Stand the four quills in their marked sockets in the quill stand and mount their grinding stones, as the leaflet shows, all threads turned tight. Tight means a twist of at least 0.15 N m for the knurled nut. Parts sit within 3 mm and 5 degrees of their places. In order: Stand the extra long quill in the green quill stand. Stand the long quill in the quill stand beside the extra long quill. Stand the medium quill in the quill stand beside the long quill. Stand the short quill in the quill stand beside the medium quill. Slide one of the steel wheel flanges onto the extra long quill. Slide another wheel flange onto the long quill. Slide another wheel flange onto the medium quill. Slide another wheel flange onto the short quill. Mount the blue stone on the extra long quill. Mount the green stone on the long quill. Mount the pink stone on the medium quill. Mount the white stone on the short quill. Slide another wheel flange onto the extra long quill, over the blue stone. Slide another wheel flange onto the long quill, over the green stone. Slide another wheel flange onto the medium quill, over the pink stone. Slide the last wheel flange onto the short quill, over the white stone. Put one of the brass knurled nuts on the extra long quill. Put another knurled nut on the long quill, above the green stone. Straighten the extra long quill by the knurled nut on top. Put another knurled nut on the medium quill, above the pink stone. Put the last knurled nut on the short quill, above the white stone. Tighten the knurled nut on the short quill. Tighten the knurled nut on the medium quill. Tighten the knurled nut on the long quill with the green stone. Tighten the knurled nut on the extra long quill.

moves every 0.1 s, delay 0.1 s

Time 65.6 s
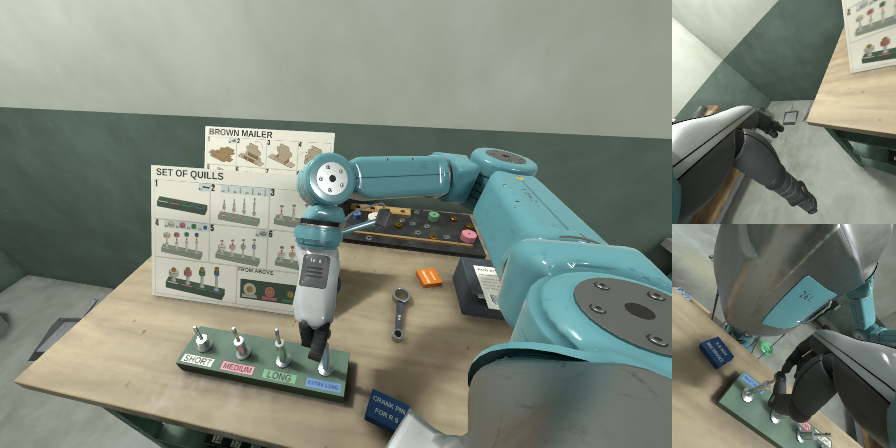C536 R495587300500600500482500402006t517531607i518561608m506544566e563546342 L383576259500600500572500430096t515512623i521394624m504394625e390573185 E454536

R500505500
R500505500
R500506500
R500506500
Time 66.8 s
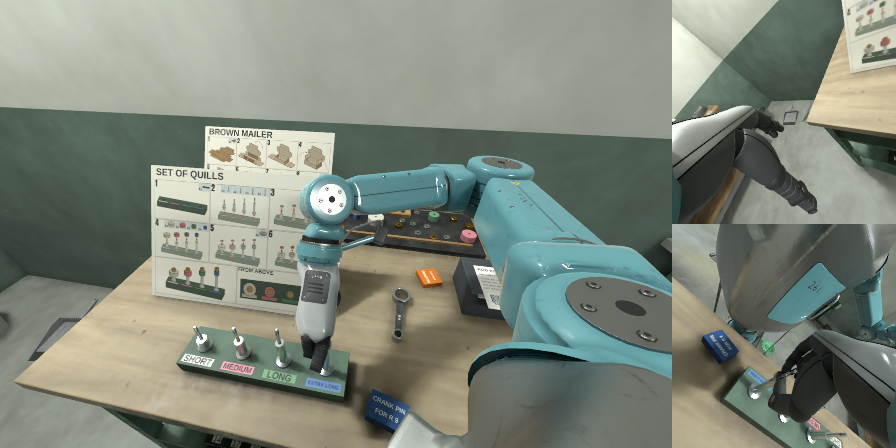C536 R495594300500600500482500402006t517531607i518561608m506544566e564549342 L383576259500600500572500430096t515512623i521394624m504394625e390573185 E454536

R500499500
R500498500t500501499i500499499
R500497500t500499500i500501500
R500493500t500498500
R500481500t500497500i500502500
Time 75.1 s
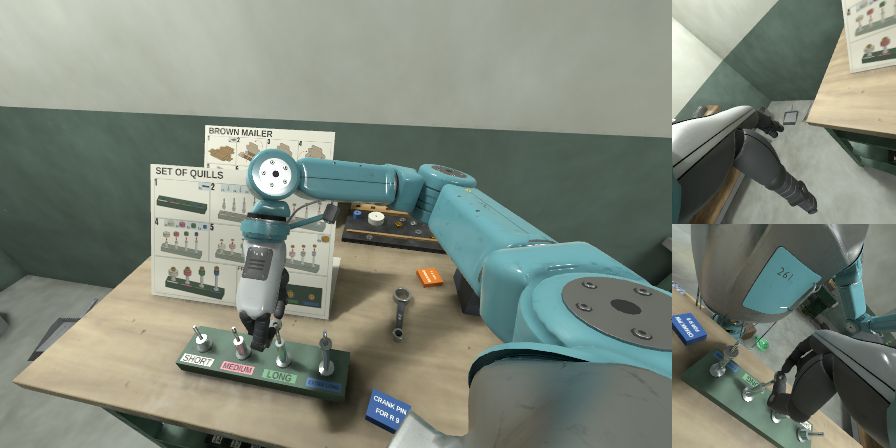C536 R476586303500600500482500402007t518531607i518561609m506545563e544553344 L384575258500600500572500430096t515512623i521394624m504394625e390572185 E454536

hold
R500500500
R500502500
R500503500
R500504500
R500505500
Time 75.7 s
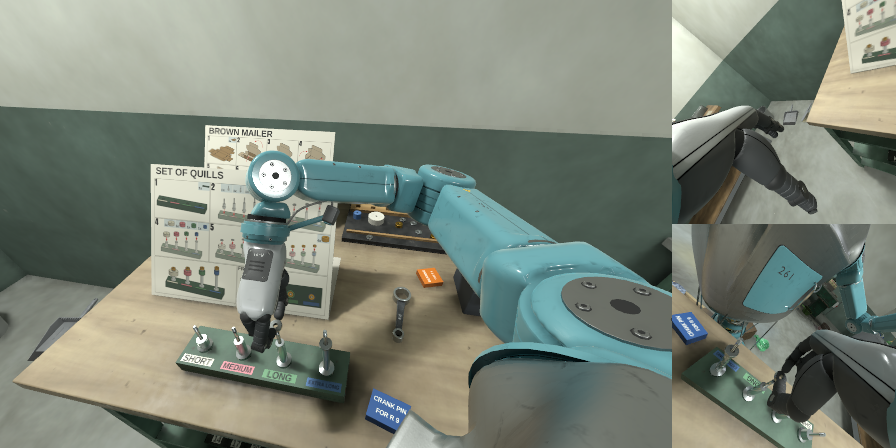C536 R476587303500600500482500402007t518531607i518561609m506545563e544554344 L384575258500600500572500430096t515512623i521394624m504394625e390572185 E454536

R500506500
R500506500
R500506500
R500506500t499505497i501492496m500501499
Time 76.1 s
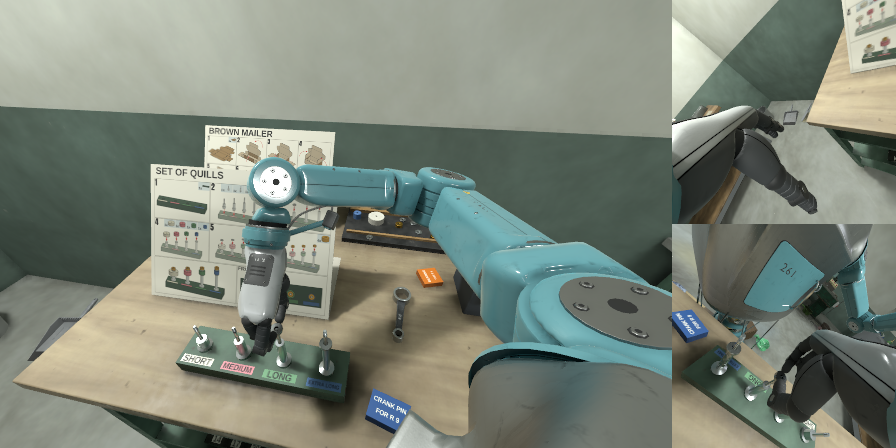C536 R476589303500600500482500402007t518531607i518561609m506545563e544555344 L384575258500600500572500430096t515512623i521394624m504394625e390572185 E454536

R500506500
R500506500
R500506500e502499500
R500506500
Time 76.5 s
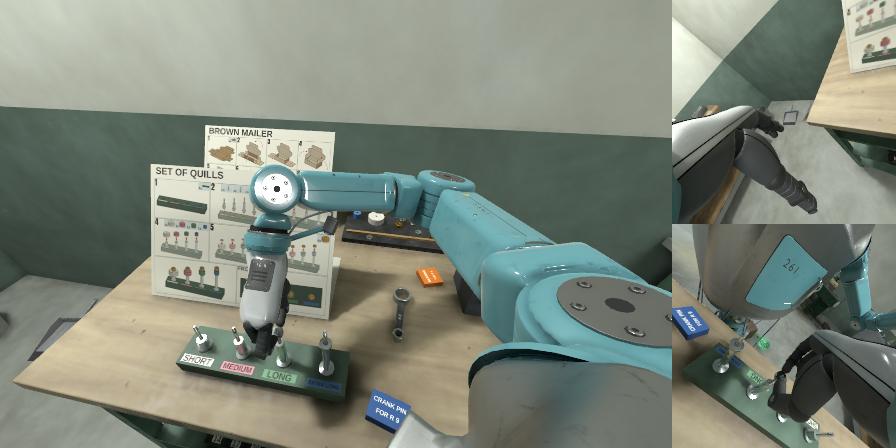C536 R476592303500600500482500402007t518531607i518561608m506545562e544555344 L384575258500600500572500430096t515512623i521394624m504394625e390572185 E454536

R500505500
R500506500
R500506500
R500506500
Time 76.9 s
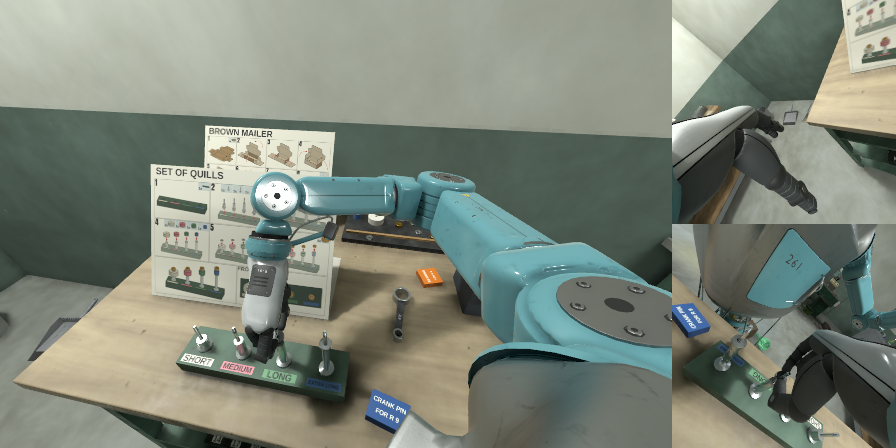C536 R476595303500600500482500402007t518531607i518561608m506545562e545556344 L383575259500600500572500430096t515512623i521394624m504394625e390572185 E454536

R500505500
R500505500
R500506500
hold
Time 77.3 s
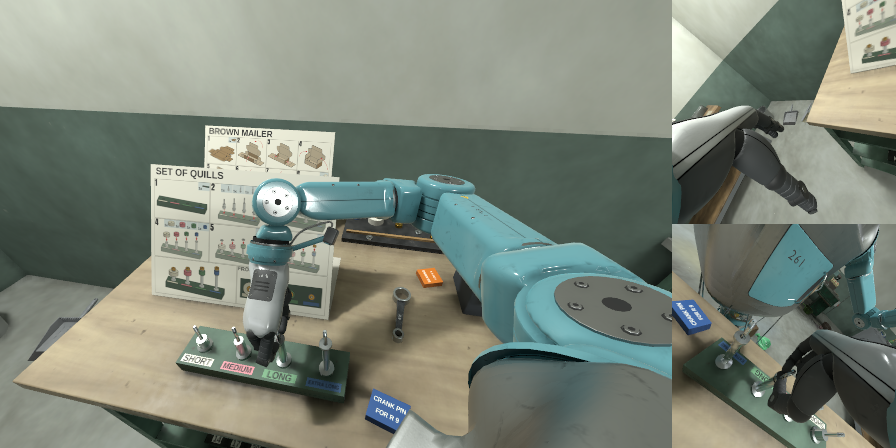C536 R476597303500600500482500402007t518531607i518561608m506545562e545557343 L383575259500600500572500430096t515512623i521394624m504394625e390572185 E454536

hold
R500500500
hold
Rt499504498i501494497
R500499500t500502499i501498499
R500498500t500499500i500501500
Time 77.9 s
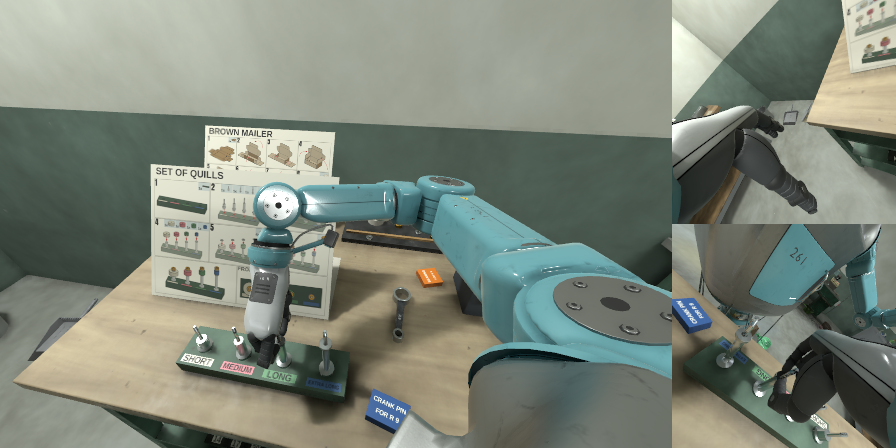C536 R476598303500600500482500402007t517531607i518561608m506545562e545558343 L383575259500600500572500430096t515512623i521394624m504394625e390572185 E454536

R500497500t500498500
R500494500t500497501i499502500
R500481500t500495500i499507500m500499504
R500466500500501500500t500495500i499507499m500498507
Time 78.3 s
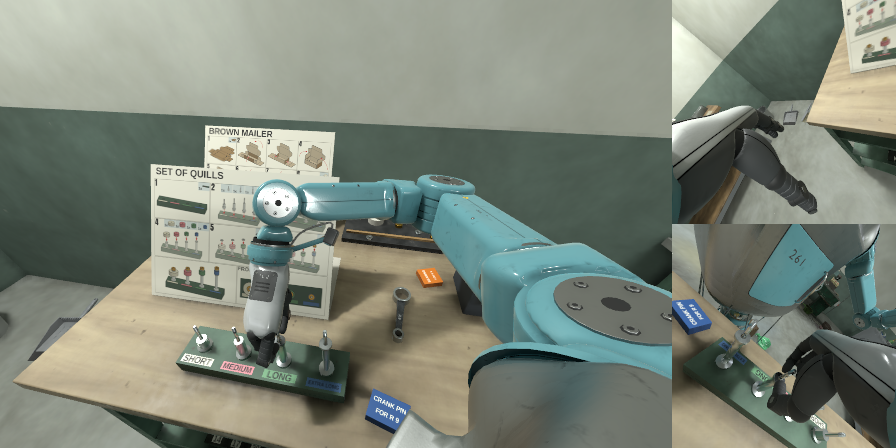C536 R476595303500600500482500402010t517529607i518563609m506545563e545556344 L383575259500600500572500430096t515512623i521394624m504394625e390572185 E454536

R500453500500511500500m500498507
R501447502500522500500m500499507e515473503
R506446507500529500500m500500505
R510447513499531500500t499500499
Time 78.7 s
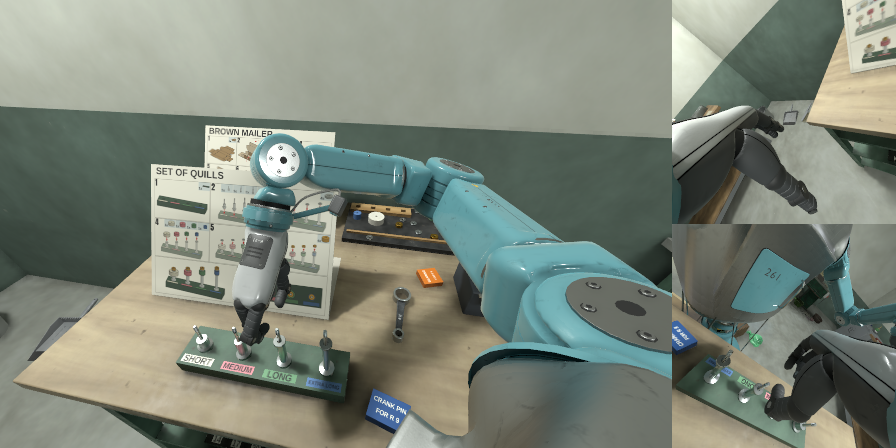C536 R477575304500600501461501408017t518525607i517569608m506543572e550546345 L383575259500600500572500430096t515512623i521394624m504394625e390572185 E454536

R516452521499531500500
R521457528500530500500
R526464534500530500500m500500501
R528470538500530500500
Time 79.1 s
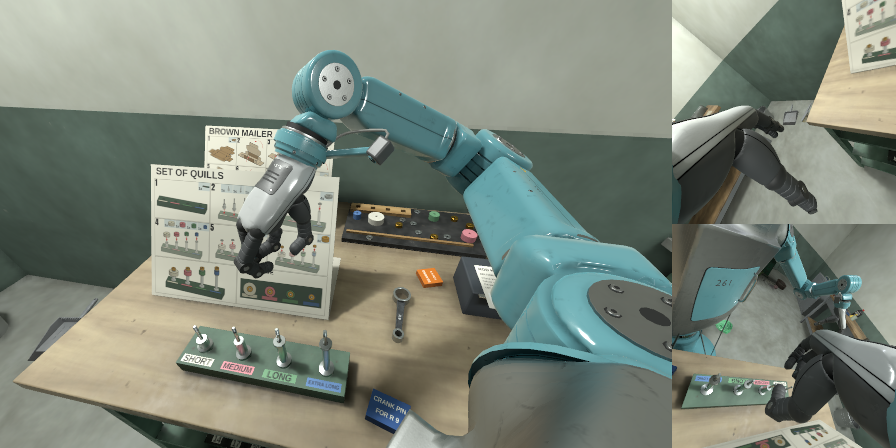C536 R484555313500600500425500434017t517525606i517569608m506543574e565538342 L383576259500600500572500430096t515512623i521394624m504394625e390572185 E454536

R530476541500529500500
R531480542500528500500
R532483543500527499500
R533486544500527499500
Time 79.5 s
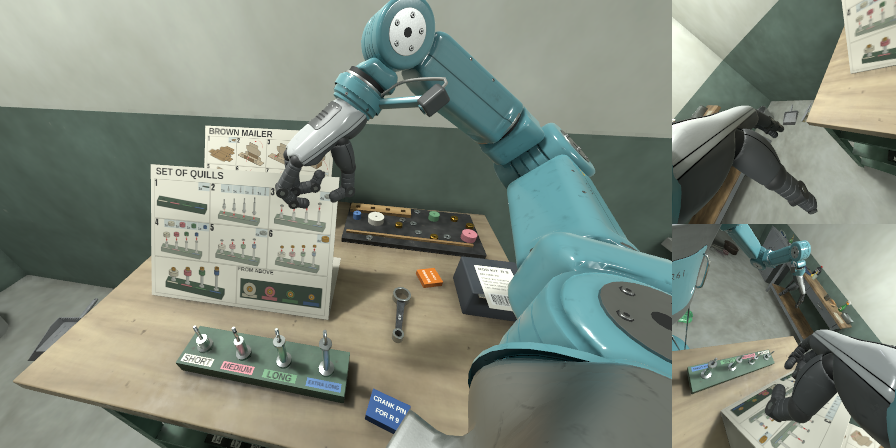C536 R497545331499600500404499472017t517525606i517569608m506543574e580537335 L383576259500600500572500430096t515512623i521394624m504394625e390572185 E454536

R533490545500526500500
R533493545501526500500
R534497545501525499500
R534500545500524499500
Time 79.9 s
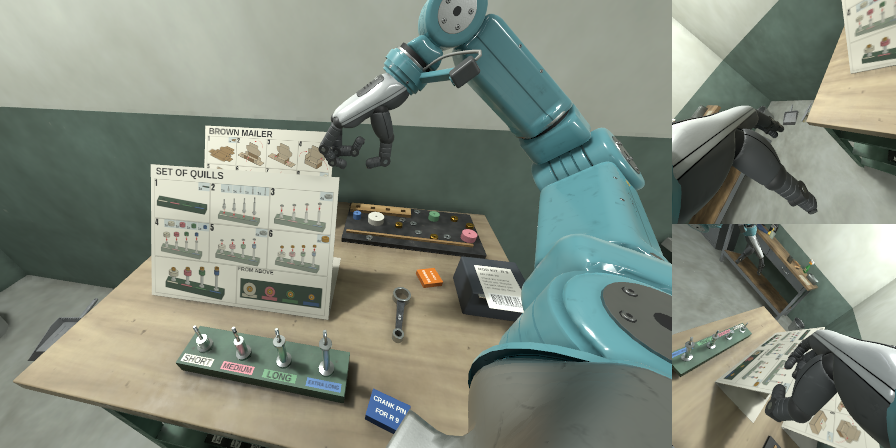C536 R511541350499600500401499510017t517525606i517569608m506543574e589537330 L383576259500600500572500430096t515512623i521394624m504394625e390572185 E454536

R533504545500522499500
R533508545501522499500
R533511545501521500500
R532514544501520500500
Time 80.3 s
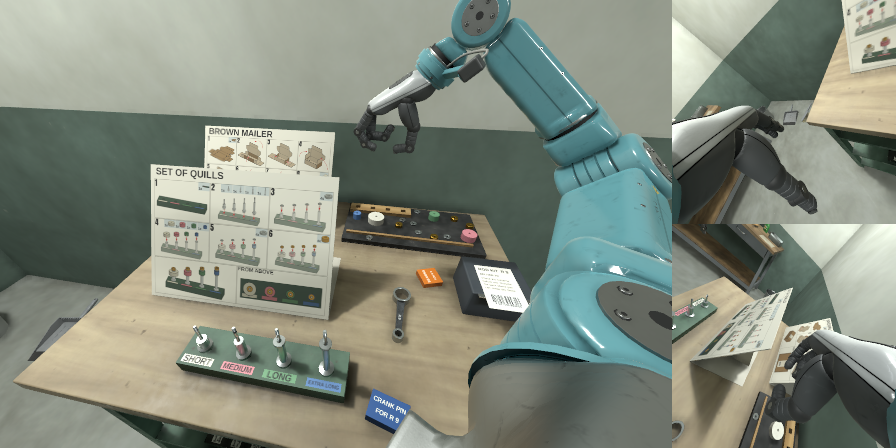C536 R526543369500600499409500543017t517525606i517569608m506543574e594537325 L383576259500600500572500430096t515512623i521394624m504394625e390572185 E454536

R531517544501519499500
R531520543501518499500
R531523542501517499500
R530525542501516500500
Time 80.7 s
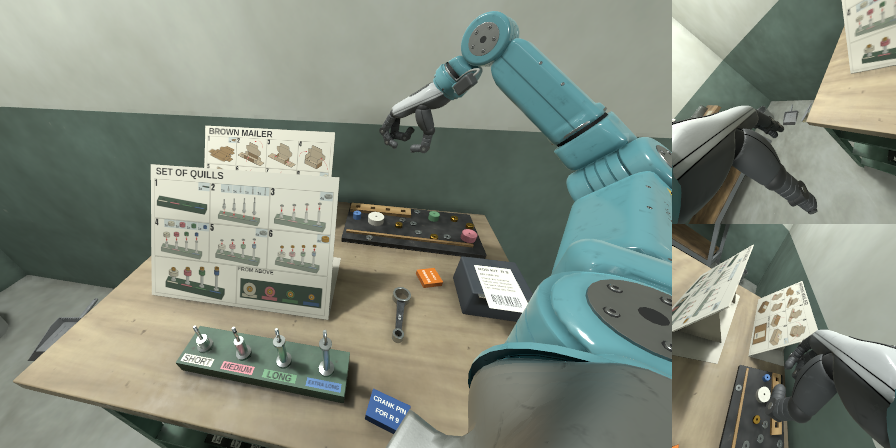C536 R539550387500600499425500566017t517525606i517569608m506543574e596538324 L383576259500600500572500430096t515512623i521394624m504394625e390572185 E454536

R529527541501515500500
R528529539501514499500
R526532537501513499500
R524534536501513499500
